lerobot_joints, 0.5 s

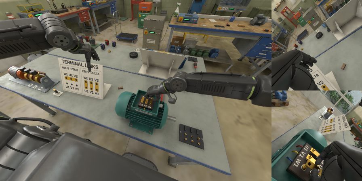R joints 99 26 -112 106 104 -34 -16, 437 40 236, 0 0 -100, 5 100 0, 4, tips 14 26 91, 15 48 92, 6 38 53, -9 35 47, -18 35 43. L joints 8 109 4 125 84 -64 53, 443 370 404, 0 0 -100, -98 -21 0, 81, tips 13 10 103, 18 -89 104, 3 -90 105, -11 -90 102, -24 -88 86. Torso joints 812. Base. Camera 126 27 678, 61 21 -77, 33 -94 0
{"right_j1.pos": 99.5, "right_j2.pos": 26.1, "right_j3.pos": -112.1, "right_j4.pos": 105.9, "right_j5.pos": 104.0, "right_j6.pos": -34.3, "right_j7.pos": -16.2, "right_grip.pos": 5, "right_thumb_x.pos": 14.3, "right_thumb_y.pos": 26.2, "right_thumb_z.pos": 90.6, "right_index_x.pos": 15.2, "right_index_y.pos": 48.5, "right_index_z.pos": 91.7, "right_middle_x.pos": 5.7, "right_middle_y.pos": 37.7, "right_middle_z.pos": 53.1, "right_ring_x.pos": -8.9, "right_ring_y.pos": 35.4, "right_ring_z.pos": 47.1, "right_little_x.pos": -18.4, "right_little_y.pos": 35.0, "right_little_z.pos": 43.1, "left_j1.pos": 7.7, "left_j2.pos": 109.2, "left_j3.pos": 3.8, "left_j4.pos": 124.5, "left_j5.pos": 83.6, "left_j6.pos": -64.0, "left_j7.pos": 52.8, "left_grip.pos": 100, "left_thumb_x.pos": 12.6, "left_thumb_y.pos": 10.4, "left_thumb_z.pos": 103.3, "left_index_x.pos": 17.7, "left_index_y.pos": -89.0, "left_index_z.pos": 104.3, "left_middle_x.pos": 3.4, "left_middle_y.pos": -89.5, "left_middle_z.pos": 105.3, "left_ring_x.pos": -10.5, "left_ring_y.pos": -90.1, "left_ring_z.pos": 102.1, "left_little_x.pos": -23.7, "left_little_y.pos": -87.9, "left_little_z.pos": 85.7, "t1.pos": 812.0, "forward.pos": 0.0, "left.pos": 0.0, "turn_left.pos": 0.0}

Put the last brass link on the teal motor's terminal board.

{"right_j1.pos": 99.6, "right_j2.pos": 26.0, "right_j3.pos": -112.9, "right_j4.pos": 106.0, "right_j5.pos": 103.5, "right_j6.pos": -33.1, "right_j7.pos": -15.7, "right_grip.pos": 0, "right_thumb_x.pos": 15.1, "right_thumb_y.pos": 33.1, "right_thumb_z.pos": 87.3, "right_index_x.pos": 16.3, "right_index_y.pos": 41.9, "right_index_z.pos": 87.9, "right_middle_x.pos": 5.7, "right_middle_y.pos": 37.7, "right_middle_z.pos": 53.0, "right_ring_x.pos": -9.1, "right_ring_y.pos": 35.6, "right_ring_z.pos": 46.9, "right_little_x.pos": -17.8, "right_little_y.pos": 34.2, "right_little_z.pos": 43.7, "left_j1.pos": 7.7, "left_j2.pos": 109.1, "left_j3.pos": 3.8, "left_j4.pos": 124.5, "left_j5.pos": 83.6, "left_j6.pos": -64.0, "left_j7.pos": 52.7, "left_grip.pos": 100, "left_thumb_x.pos": 12.6, "left_thumb_y.pos": 10.4, "left_thumb_z.pos": 103.3, "left_index_x.pos": 17.7, "left_index_y.pos": -89.0, "left_index_z.pos": 104.3, "left_middle_x.pos": 3.4, "left_middle_y.pos": -89.5, "left_middle_z.pos": 105.2, "left_ring_x.pos": -10.6, "left_ring_y.pos": -90.1, "left_ring_z.pos": 102.1, "left_little_x.pos": -23.7, "left_little_y.pos": -87.9, "left_little_z.pos": 85.7, "t1.pos": 811.8, "forward.pos": 0.0, "left.pos": 0.0, "turn_left.pos": 0.0}
